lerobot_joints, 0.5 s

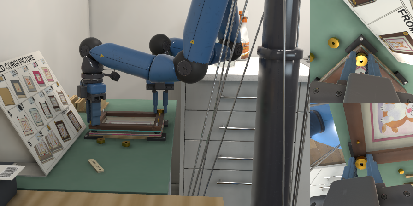R joints -37 -21 122 0 -102 -55, 258 -78 56, -1 0 -100, 100 4 -1, 23. L joints -20 8 94 0 -102 55, 461 79 56, 0 0 -100, 58 -82 0, 23. Torso joints 739. Base. Camera 176 1348 418, 7 -97 -23, -100 -7 0
{"right_j1.pos": -37.3, "right_j2.pos": -20.5, "right_j3.pos": 122.4, "right_j4.pos": 0.4, "right_j5.pos": -102.0, "right_j6.pos": -55.0, "right_grip.pos": 25, "left_j1.pos": -19.8, "left_j2.pos": 7.8, "left_j3.pos": 94.4, "left_j4.pos": -0.1, "left_j5.pos": -102.1, "left_j6.pos": 54.9, "left_grip.pos": 25, "t1.pos": 739.4, "forward.pos": 0.0, "left.pos": 0.0, "turn_left.pos": 0.0}

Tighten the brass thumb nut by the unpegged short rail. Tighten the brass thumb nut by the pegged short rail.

{"right_j1.pos": -37.4, "right_j2.pos": -20.6, "right_j3.pos": 122.4, "right_j4.pos": 0.3, "right_j5.pos": -101.8, "right_j6.pos": 7.0, "right_grip.pos": 14, "left_j1.pos": -19.7, "left_j2.pos": 7.9, "left_j3.pos": 94.3, "left_j4.pos": -0.1, "left_j5.pos": -102.3, "left_j6.pos": -7.2, "left_grip.pos": 14, "t1.pos": 739.5, "forward.pos": -0.1, "left.pos": 0.0, "turn_left.pos": 0.0}
